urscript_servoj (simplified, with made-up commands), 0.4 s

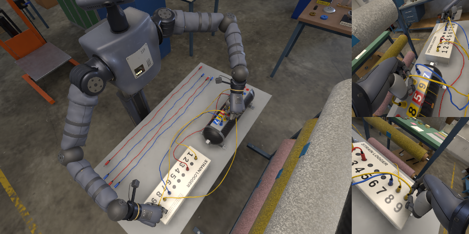R joints 8 51 -7 85 78 -58 -21, 507 -397 91, -7 25 -97, 95 31 1, 0, tips 17 36 105, 19 53 107, 6 45 62, -10 43 56, -22 42 51. L joints 74 52 -90 102 88 -41 9, 519 133 195, -17 -20 -97, -74 67 -1, 0, tips 17 -36 107, 19 -54 109, 6 -44 74, -10 -40 66, -22 -39 59. Torso joints 818. Base. Camera 661 -359 978, -38 37 -85, 78 63 -8
right: servoj([0.1350, 0.8834, -0.1239, 1.4785, 1.3533, -1.0097, -0.3579])
right: rq_move(255)
right: set_thumb([0.017, 0.036, 0.105])
right: set_index([0.019, 0.053, 0.107])
right: set_middle([0.006, 0.045, 0.062])
right: set_ring([-0.010, 0.043, 0.056])
right: set_little([-0.022, 0.042, 0.051])
left: servoj([1.2948, 0.9141, -1.5775, 1.7811, 1.5321, -0.7077, 0.1492])
left: rq_move(255)
left: set_thumb([0.017, -0.036, 0.107])
left: set_index([0.019, -0.054, 0.109])
left: set_middle([0.006, -0.044, 0.074])
left: set_ring([-0.010, -0.040, 0.066])
left: set_little([-0.022, -0.039, 0.059])
set_torso([0.818])
set_base([0.000, 0.000, 0.0000])

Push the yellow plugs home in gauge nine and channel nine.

right: servoj([0.1389, 0.8656, -0.1411, 1.4557, 1.3433, -1.0042, -0.3710])
right: set_thumb([0.020, 0.053, 0.097])
right: set_index([0.022, 0.038, 0.097])
right: set_middle([0.006, 0.045, 0.063])
right: set_little([-0.021, 0.042, 0.050])
left: servoj([1.2817, 0.9050, -1.5800, 1.7660, 1.5300, -0.6995, 0.1409])
left: set_thumb([0.020, -0.051, 0.097])
left: set_index([0.022, -0.039, 0.098])
left: set_middle([0.006, -0.044, 0.071])
left: set_ring([-0.010, -0.040, 0.063])
left: set_little([-0.021, -0.039, 0.056])
set_torso([0.817])
set_base([0.000, 0.000, -0.0001])
